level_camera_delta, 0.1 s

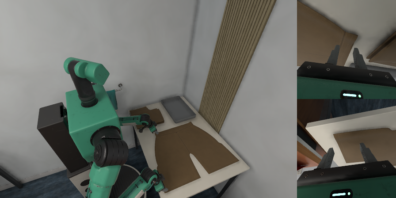R 71 1009 398, 44 88 17, -36 0 93, 70. L 44 1009 828, 44 89 16, -35 0 93, 37. Base. Camera 1080, -2 62 79, 100 2 0

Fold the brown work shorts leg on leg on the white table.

R505513499500500500492 L503513502500500500500
